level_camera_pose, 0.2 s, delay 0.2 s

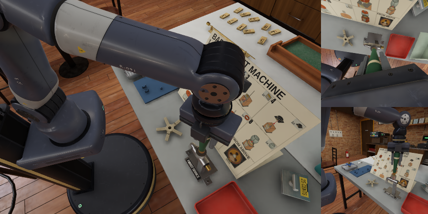R 63 414 183, 1 100 0, 81 -1 -59, 31. Base. Camera 646, -9 82 57, 99 11 0
R516604296501600500581499441031 B500500500

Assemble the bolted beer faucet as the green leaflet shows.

R515604296500600500503500400000
